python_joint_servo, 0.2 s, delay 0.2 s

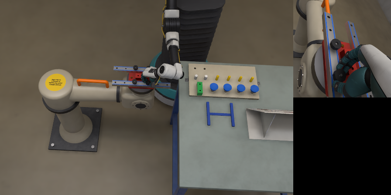R joints 43 5 46 -27 -111 123, 501 -372 911, 0 -1 -100, -67 -75 0, 23, tips 16 28 125, 24 66 125, 6 67 125, -10 42 57, -22 42 52. Torso joints 441. Base. Camera 1456 -540 2524, -47 8 -88, 13 99 2
arm.servo_j([0.751, 0.081, 0.800, -0.476, -1.932, 2.152])
arm.gripper.move(0.023)
arm.move_thumb(0.016, 0.028, 0.125)
arm.move_index(0.024, 0.066, 0.125)
arm.move_middle(0.006, 0.067, 0.125)
arm.move_ring(-0.010, 0.042, 0.057)
arm.move_little(-0.022, 0.042, 0.052)
torso.move(0.441)
base.move(0.000, 0.000, 0.000)

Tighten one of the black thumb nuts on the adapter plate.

arm.servo_j([0.761, 0.082, 0.783, -0.462, -1.944, 2.185])
arm.gripper.move(0.009)
arm.move_thumb(0.015, 0.033, 0.122)
arm.move_index(0.023, 0.063, 0.124)
arm.move_middle(0.006, 0.065, 0.124)
arm.move_ring(-0.010, 0.041, 0.060)
arm.move_little(-0.021, 0.041, 0.055)
